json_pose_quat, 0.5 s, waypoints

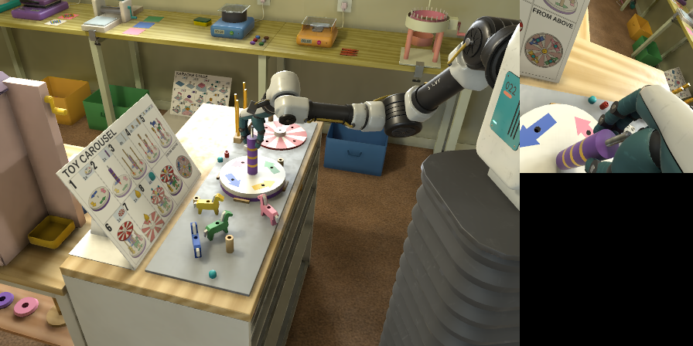R 458 -519 953, 1 0 -100, 64 -77 1, 23, tips 18 22 125, 24 62 127, 6 59 125, -10 43 56, -22 42 51. Base. Camera 559 622 1652, -9 -81 -58, -99 11 0
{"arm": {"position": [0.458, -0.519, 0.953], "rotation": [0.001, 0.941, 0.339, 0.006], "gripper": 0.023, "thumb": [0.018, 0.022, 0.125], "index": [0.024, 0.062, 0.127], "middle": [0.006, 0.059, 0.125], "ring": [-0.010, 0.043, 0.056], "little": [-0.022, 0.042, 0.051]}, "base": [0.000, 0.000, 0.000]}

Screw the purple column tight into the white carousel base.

{"arm": {"position": [0.456, -0.519, 0.952], "rotation": [0.000, 0.985, -0.175, -0.001], "gripper": 0.009, "thumb": [0.017, 0.033, 0.123], "index": [0.022, 0.051, 0.123], "middle": [0.006, 0.053, 0.123], "little": [-0.021, 0.042, 0.051]}}
